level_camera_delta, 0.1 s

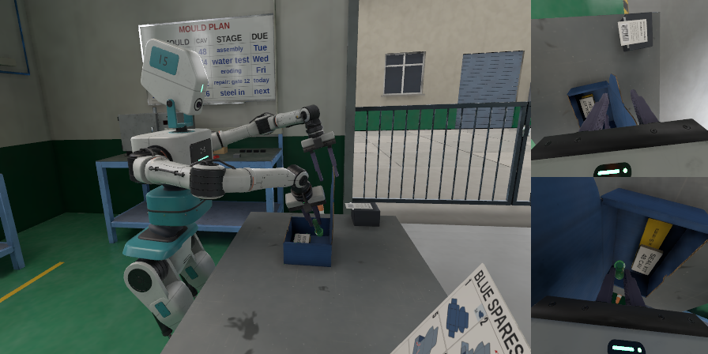R 169 431 1054, 31 80 51, -95 26 17, 20. L 244 290 1185, 27 95 -12, 94 -29 -18, 52. Base. Camera 544, -1 23 97, 100 4 0

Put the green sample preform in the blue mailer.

R500521498500500500495 L500500500 B500500500
